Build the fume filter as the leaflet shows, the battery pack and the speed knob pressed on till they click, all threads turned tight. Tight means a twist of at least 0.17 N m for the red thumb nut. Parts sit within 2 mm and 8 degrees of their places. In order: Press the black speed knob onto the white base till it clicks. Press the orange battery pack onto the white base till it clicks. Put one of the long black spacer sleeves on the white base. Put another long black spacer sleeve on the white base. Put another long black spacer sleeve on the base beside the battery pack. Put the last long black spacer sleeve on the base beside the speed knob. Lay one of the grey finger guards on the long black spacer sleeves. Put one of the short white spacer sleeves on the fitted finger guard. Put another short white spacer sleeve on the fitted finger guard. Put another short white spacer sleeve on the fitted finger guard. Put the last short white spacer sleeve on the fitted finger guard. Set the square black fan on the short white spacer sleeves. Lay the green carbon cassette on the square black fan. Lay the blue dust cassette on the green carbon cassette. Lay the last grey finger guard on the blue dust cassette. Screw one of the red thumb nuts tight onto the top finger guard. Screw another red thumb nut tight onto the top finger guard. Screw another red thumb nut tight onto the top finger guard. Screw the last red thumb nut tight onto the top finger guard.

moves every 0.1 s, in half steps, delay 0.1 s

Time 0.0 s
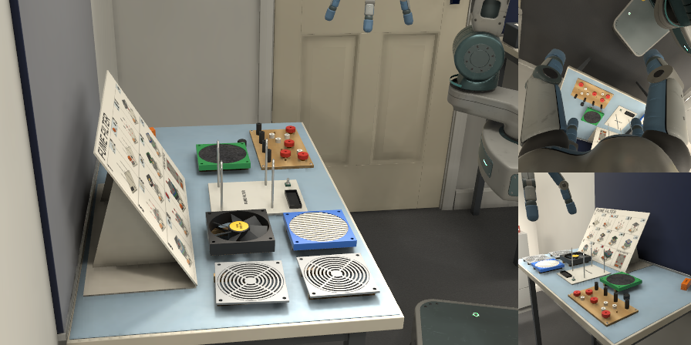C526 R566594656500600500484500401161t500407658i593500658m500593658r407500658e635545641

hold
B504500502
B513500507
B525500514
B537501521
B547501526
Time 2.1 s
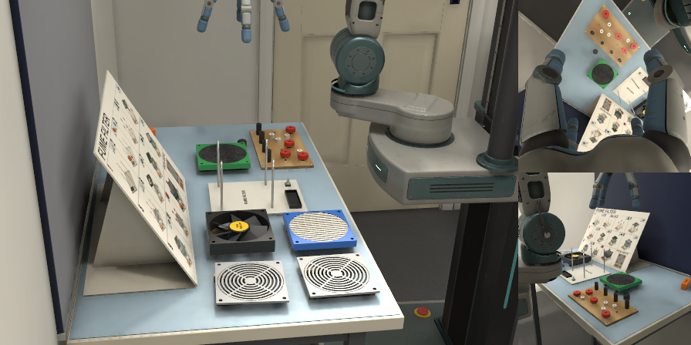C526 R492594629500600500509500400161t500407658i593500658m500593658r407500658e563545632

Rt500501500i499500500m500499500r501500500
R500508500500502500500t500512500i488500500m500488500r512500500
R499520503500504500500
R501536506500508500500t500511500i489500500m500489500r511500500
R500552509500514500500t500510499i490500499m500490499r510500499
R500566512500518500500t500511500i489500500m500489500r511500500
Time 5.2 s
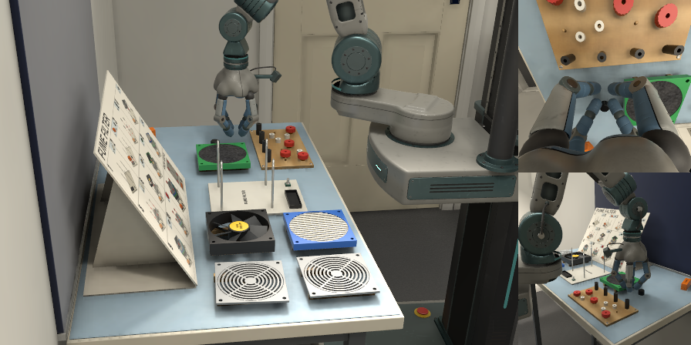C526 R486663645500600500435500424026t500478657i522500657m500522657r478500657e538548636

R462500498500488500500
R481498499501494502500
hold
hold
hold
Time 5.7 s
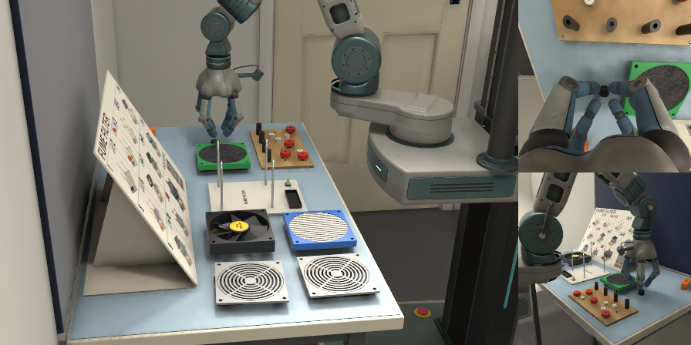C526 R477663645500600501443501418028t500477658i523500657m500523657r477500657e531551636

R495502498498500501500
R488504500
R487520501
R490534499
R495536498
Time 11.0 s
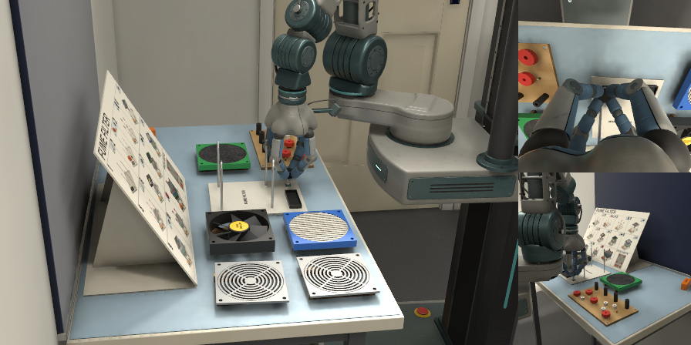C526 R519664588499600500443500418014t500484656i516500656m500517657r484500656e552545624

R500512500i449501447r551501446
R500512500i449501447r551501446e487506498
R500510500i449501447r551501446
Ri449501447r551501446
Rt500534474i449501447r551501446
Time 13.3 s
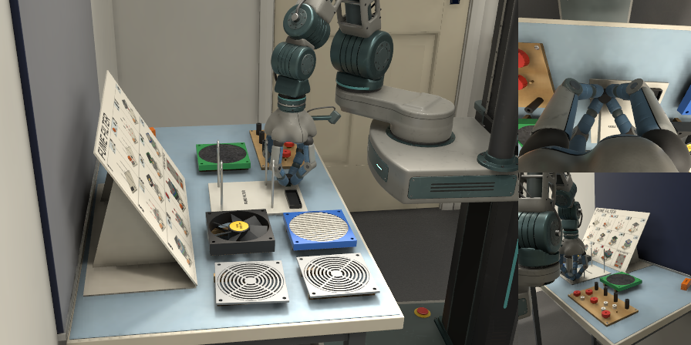C526 R518668588499600499443499418014t500484655i516500656m500516656r484500656e548547623

R501512502e496510497
R501504502e502508503
R501498502
R500496500
hold
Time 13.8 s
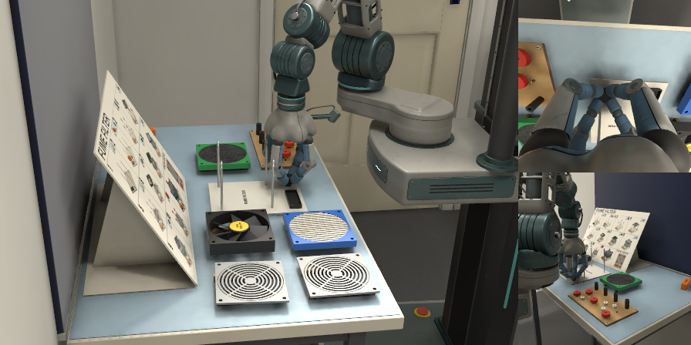C526 R518667588500600500443500418014t500484655i516500656m500517656r484500656e550548625

hold
Rt500529479i457500463m500457463r543500463
R501498502t500511494i483500490m500483490r517500490
Rt500499500i501500500m500501500r499500500
R500498500t500497500i503500500m500503500r497500500
Rt500495500i505500500m500504500r495500500
Rt500492501i507500500m500507500r493500500
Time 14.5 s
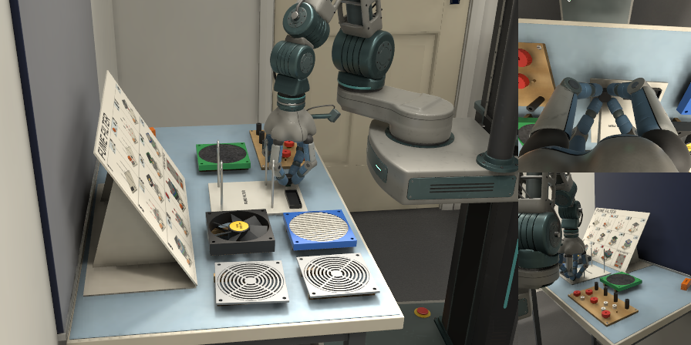C526 R518667588500600500443500418020t500481656i519500657m500520657r480500657e550548625

Rt500492501i507500500m500507500r493500500
Rt500496502i505500501m500505501r495500501
R500498500t500499501
R502486499
R500466500
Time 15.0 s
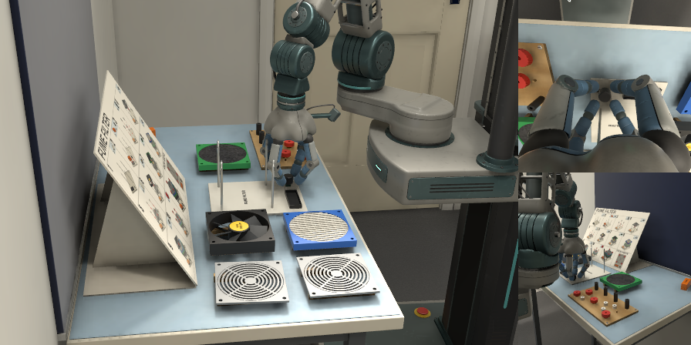C526 R518666588500600500443500418034t500474658i527500657m500527658r473500657e550548625

R500436500
R499412503t500494500i505500500m500505500r495500500
R492398507500502500500t500482500i517500500m500517500r483500500
R481394515502504499500t500478500i521500500m500521500r479500500
R459404530502506499500
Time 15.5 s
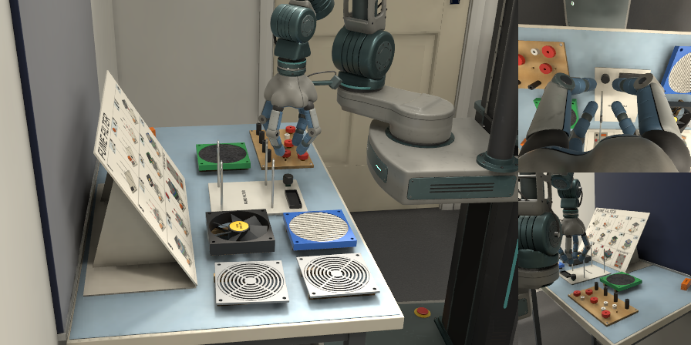C526 R517645589500600499442499418053t500464658i535500658m500535658r465500658e558545635

R437420544502510499500
R417448560502514499500
R404476570500516500500
R398494572500516500500
R399500574501516502500
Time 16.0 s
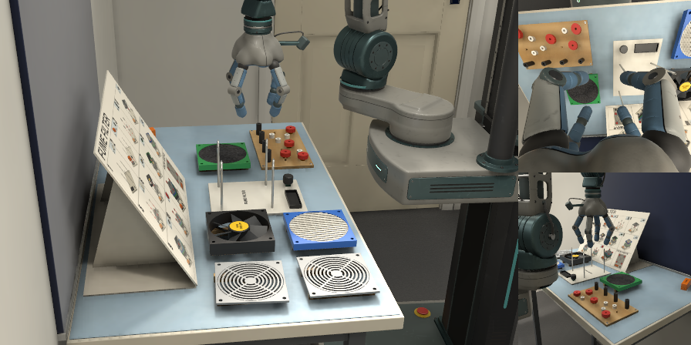C526 R498630603500600499434500425078t500451658i548500658m500548658r452500658e559545638

R397502573501516502500
R397502573501516502500
R398502575501516502500
R398502575501516502500
R398504575501516502500
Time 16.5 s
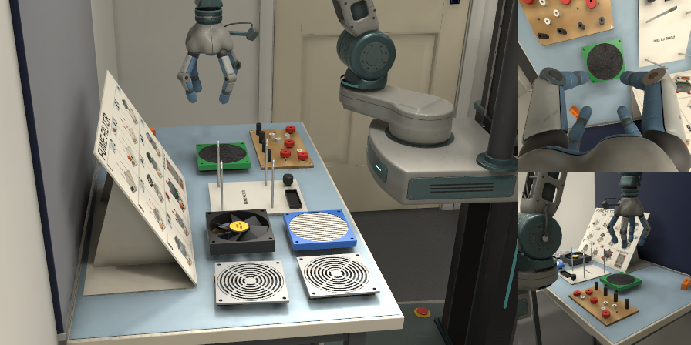C526 R471630622501600499424500435078t500451658i548500658m500548658r452500658e542549637

R397512573501516502500e413544512
R400532571501516502500e412552515
R405554569501516502500e411562517
R411574563501514502500
R417586560502514503500
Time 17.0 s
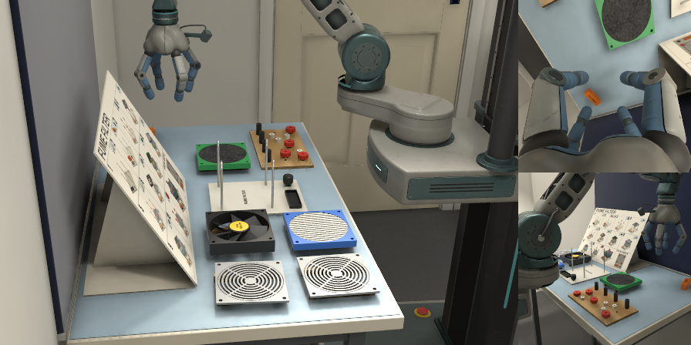C526 R445638641501600499415500447078t500451658i548500658m500548658r452500658e519562640

R421592555502512503500
R430592551501510502500
R448576538501508502500
R467552523501506502500
R483524510
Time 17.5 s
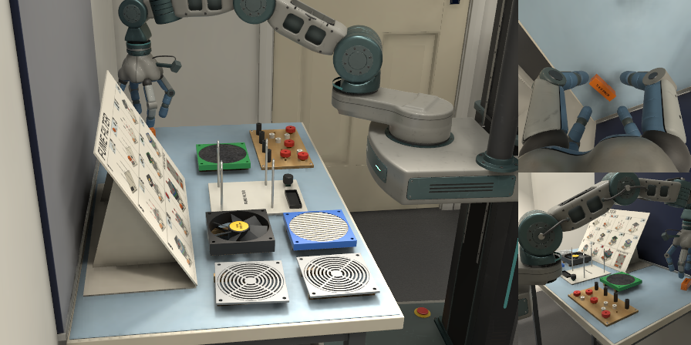C526 R428659653501600499411501455078t500451658i548500658m500548658r452500658e500583643

R493510504
hold
hold
R500510500501500502500
R500520500
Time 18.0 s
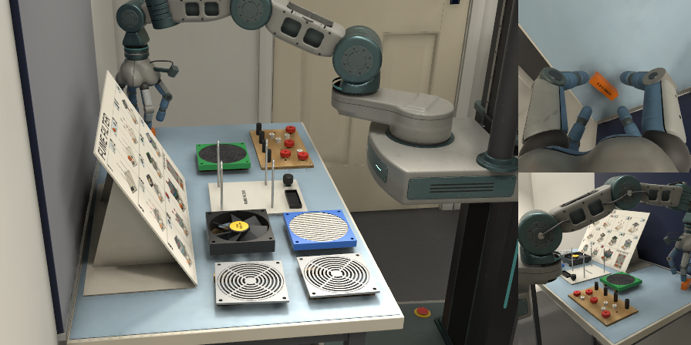C526 R427661654500600500411500455078t500451658i548500658m500548658r452500658e498586643

R500530500
R500534500
R500528500
R500516500
R500508500
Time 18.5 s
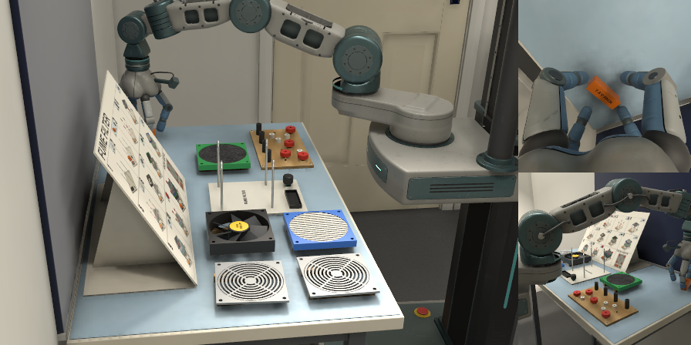C526 R427668654500600500411500455078t500451658i548500658m500548658r452500658e497588643

hold
hold
Rt500505500i495500500m500494500r505500500
hold
Rt500505500i495500500r506500500
Rt500505500i494500500m500494500r506500500
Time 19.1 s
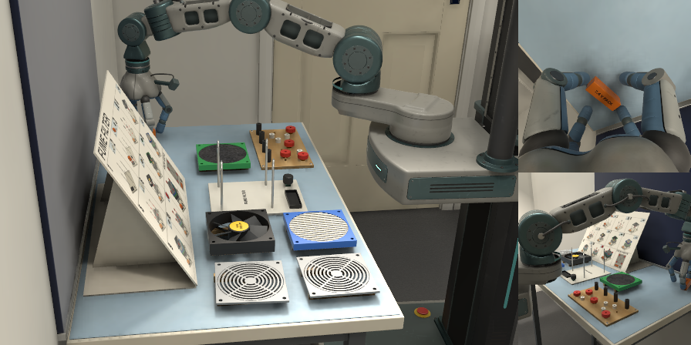C526 R427669654500600500411500455072t500455658i545500658m500545658r454500658e497589643

Rt500505500i494500500m500494500r506500500
Rt500505500i494500500m500494500r506500500
Rt500500499i494500500m500499500r506500500
Ri494500500m500499499r506500500
Ri494500500r506500500
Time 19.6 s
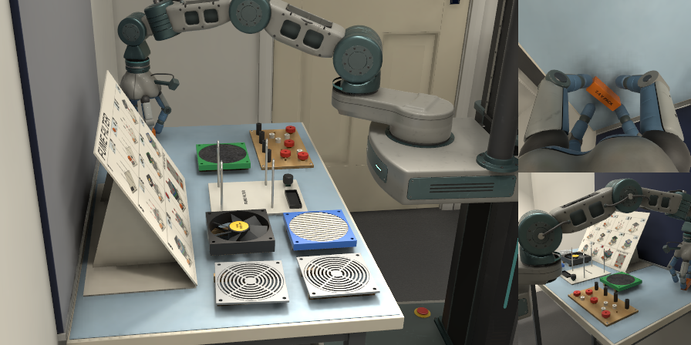C526 R427669654500600500411500455063t500459658i538500658m500541658r463500658e497589643

Ri494500500r506500500
Rt500499501i494500500r506500500
Ri494500500r506500500
Ri494500500r506500500
Ri494500500r506500500
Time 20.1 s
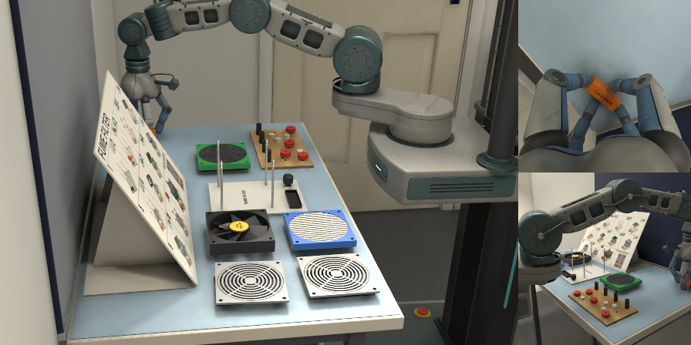C526 R427669654500600500411500455065t500457658i529500658m500541658r471500658e497589643

Ri494500500r506500500
Ri494500500r506500500
Ri494500500r506500500
Ri494500500r506500500
Ri494500500r506500500
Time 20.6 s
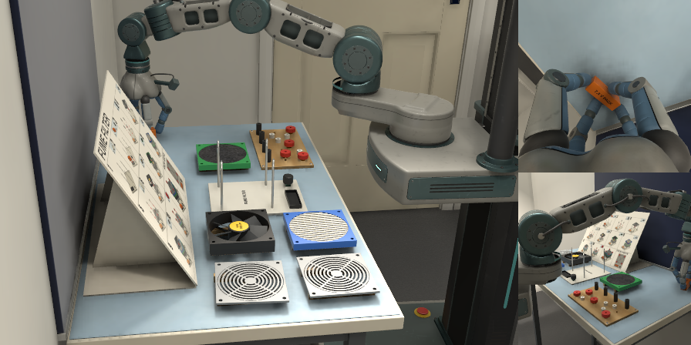C526 R427669654500600500411500455065t500456658i521500658m500540658r479500658e497589643

Rt500502499i498500499m500498500r502500499
Rt500519493i475500484m500473490r526500484
Rt500536484i455500462m500451472r545500462
Rt500544475i447500443m500441454r554500443
Rt500543476i448500445r553500444
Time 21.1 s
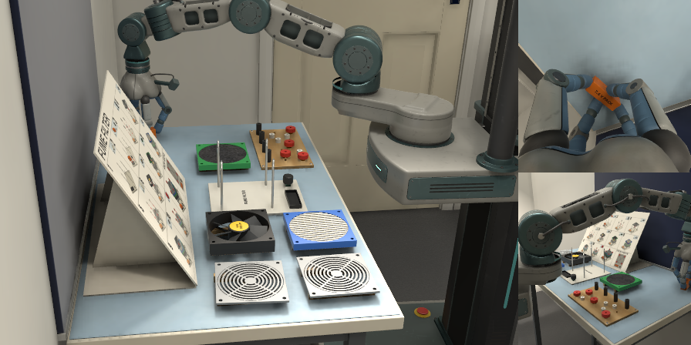C526 R427669654500600500411500455058t500460656i517500657m500537657r483500657e497589643

Rt500542477r552500445
Rm500442455
hold
R502496499
R503484498
R508466493500504500500
R522436481500512500500
R538412465500522500500
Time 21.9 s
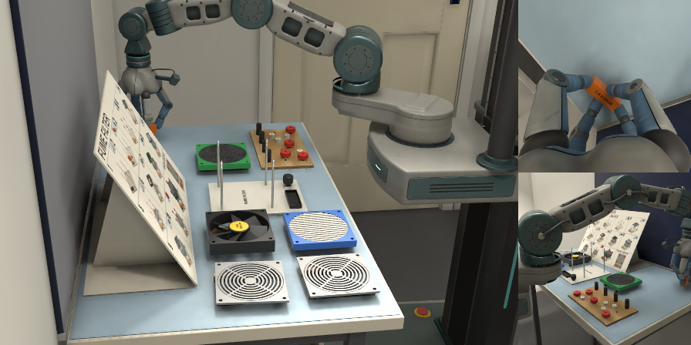C526 R428664653500600500410500457058t500460656i517500657m500537657r483500657e498586643

R555402451500532500500e558418486
R565406441500538500500
R574412436499542498500
R578418431499544498500
R583436427499548498500
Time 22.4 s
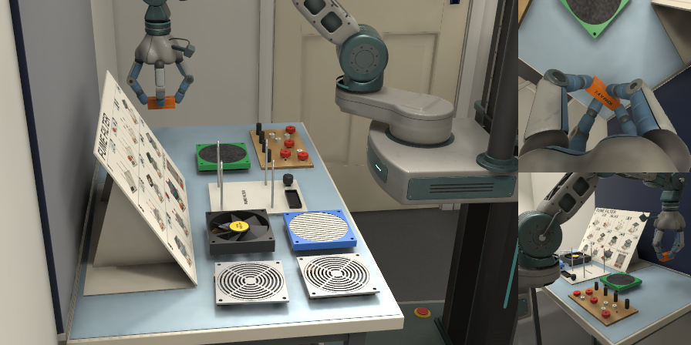C526 R444640639499600501401499488058t500460656i517500657m500537657r483500657e514565639

R587454422499552498500
R591476417498554497500
R593492416498554497500
R593500416499554498500
R595500415499554498500
